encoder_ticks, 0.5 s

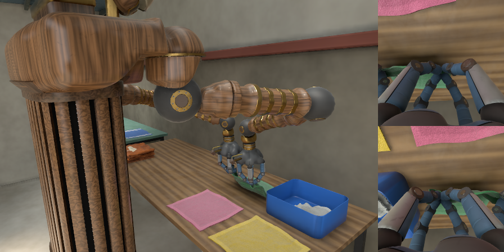R joints 28 86 -112 101 75 -69 44, 657 -60 93, 10 -2 -99, 82 56 7, 2, tips 0 -11 175, 10 -1 173, 2 10 174, -11 -2 174. L joints 34 80 -107 98 72 -72 13, 689 97 93, 10 -2 -99, -56 83 -7, 7, tips 0 16 175, 11 1 172, -1 -10 172, -13 -1 173. Torso joints 379. Base. Camera -314 -770 649, 62 76 -22, 77 -64 -4
2365,3026,769,3198,2899,1266,2545,2,0,-11,175,10,-1,173,2,10,174,-11,-2,174,2433,2962,833,3163,2872,1233,2195,7,0,16,175,11,1,172,-1,-10,172,-13,-1,173,379,0,0,2048

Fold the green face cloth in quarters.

2359,3036,785,3147,2952,1263,2487,0,0,0,168,-7,0,162,0,-8,161,9,0,161,2402,2971,855,3099,2919,1218,2143,0,0,3,168,-2,0,163,0,3,163,3,-1,163,378,0,0,2048
